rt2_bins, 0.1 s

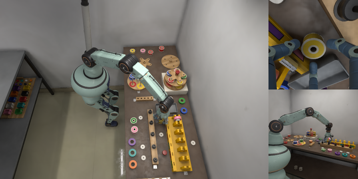R 478 -416 42, 0 1 -100, -38 92 1, 58, tips 0 -37 146, 32 19 147, -32 19 146. Base. Camera 242 -947 1290, 3 54 -84, 100 -5 0

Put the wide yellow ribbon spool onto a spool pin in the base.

0 128 128 125 128 128 128 152 128 128 128 128 128 128 128 128 128 128 128 128
